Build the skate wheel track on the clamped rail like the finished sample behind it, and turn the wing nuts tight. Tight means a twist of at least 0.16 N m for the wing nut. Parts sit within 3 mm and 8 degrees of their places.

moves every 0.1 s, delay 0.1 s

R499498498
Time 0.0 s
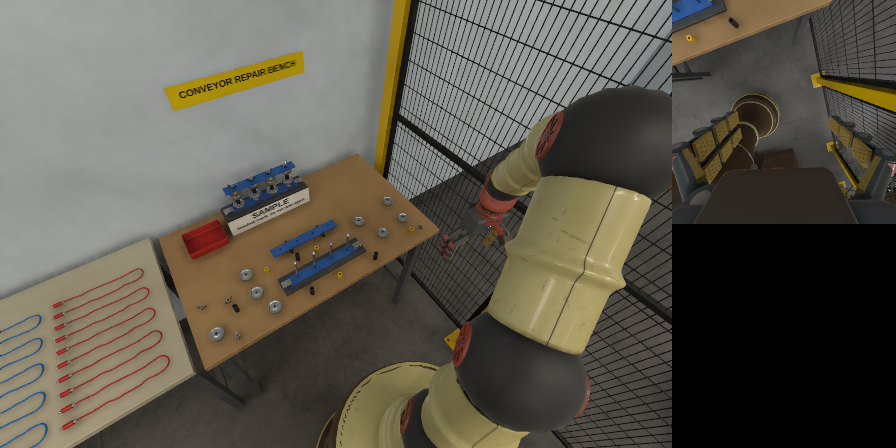C552 R595693374501600500595499530132e563549306

B502499500
B507496500
R500499500 B514492500
B521488500
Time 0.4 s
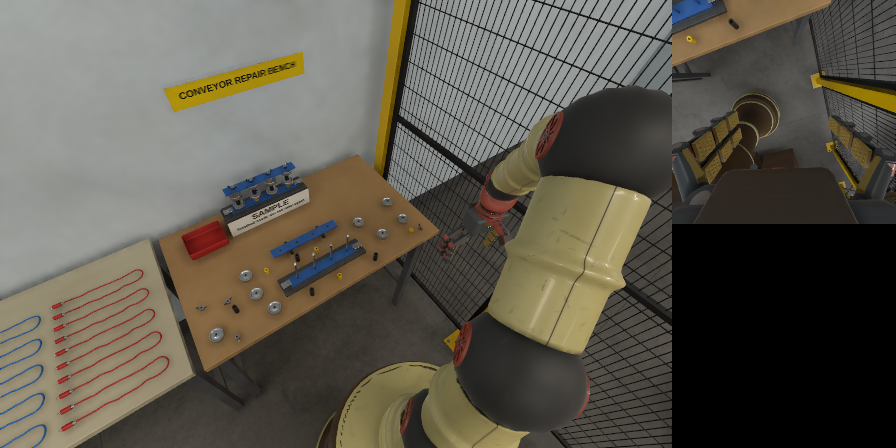C551 R596692375501600500595499530132e564550308

B527485500
B532482500
B536480500
B539479500
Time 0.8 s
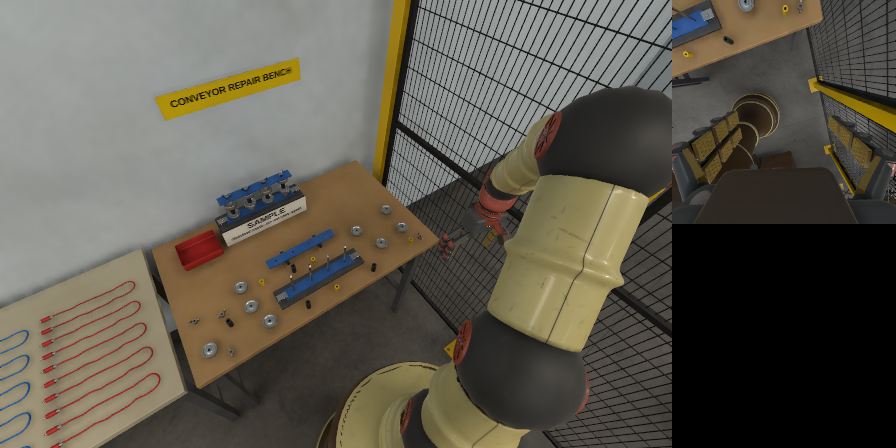C552 R596693374500600500595500530132e564550307

B539478500
B538478501
B537480501
B534482500
